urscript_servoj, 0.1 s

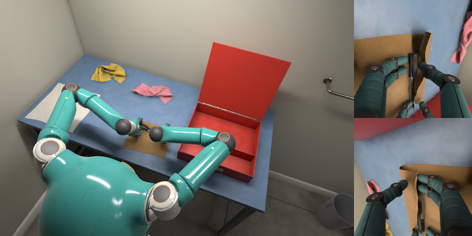R joints 108 55 -89 130 -131 83 106, 485 -85 29, 58 1 -81, -81 -1 -58, 19, tips 0 -19 146, 12 17 147, -12 18 146. L joints 103 50 -82 133 -132 92 108, 462 66 30, 59 0 -81, 81 0 59, 19, tips 0 19 146, 12 -18 146, -12 -18 146. Torso joints 417. Base. Camera -148 -302 1053, 59 16 -79, 35 -94 7
servoj([1.8818, 0.9535, -1.5453, 2.2724, -2.2813, 1.4530, 1.8448]) # right
rq_move(217) # right
set_thumb([0.000, -0.019, 0.146]) # right
set_index([0.012, 0.017, 0.147]) # right
set_middle([-0.012, 0.018, 0.146]) # right
servoj([1.7956, 0.8662, -1.4383, 2.3135, -2.3109, 1.6112, 1.8852]) # left
rq_move(216) # left
set_thumb([0.000, 0.019, 0.146]) # left
set_index([0.012, -0.018, 0.146]) # left
set_middle([-0.012, -0.018, 0.146]) # left
set_torso([0.417])
set_base([0.000, 0.000, 0.0000])

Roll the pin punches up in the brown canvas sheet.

servoj([1.8860, 0.9559, -1.5404, 2.2776, -2.2679, 1.4563, 1.8439]) # right
rq_move(212) # right
set_thumb([0.000, -0.021, 0.146]) # right
set_index([0.012, 0.019, 0.147]) # right
set_middle([-0.012, 0.020, 0.146]) # right
servoj([1.7981, 0.8693, -1.4301, 2.3171, -2.2913, 1.6114, 1.8832]) # left
rq_move(211) # left
set_thumb([0.000, 0.021, 0.146]) # left
set_index([0.012, -0.020, 0.146]) # left
set_middle([-0.012, -0.020, 0.146]) # left
set_base([0.000, 0.000, -0.0002])
